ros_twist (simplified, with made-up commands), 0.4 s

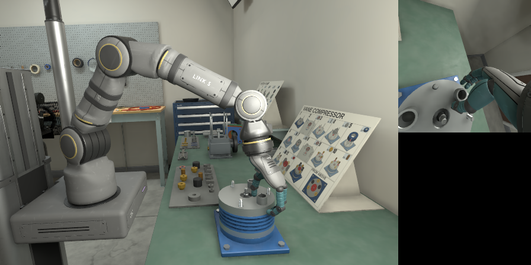R 509 -148 106, -19 33 -93, 50 -78 -38, 42, tips 12 12 104, 21 66 106, 5 66 105. Base. Camera 363 -629 368, 2 98 -20, 100 -2 -4

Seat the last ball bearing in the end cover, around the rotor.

twist: {linear: {x: 0.002, y: 0.137, z: 0.112}, angular: {x: -0.07, y: -0.07, z: 0.56}}
gripper: {position: 0.035}
thumb: {thumb_x: 0.002, thumb_y: 0.017, thumb_z: 0.000}
index: {index_x: -0.003, index_y: -0.007, index_z: 0.000}
middle: {middle_x: 0.000, middle_y: -0.006, middle_z: 0.000}
cmd_vel: {linear: {x: 0.000, y: 0.000}, angular: {z: 0.000}}
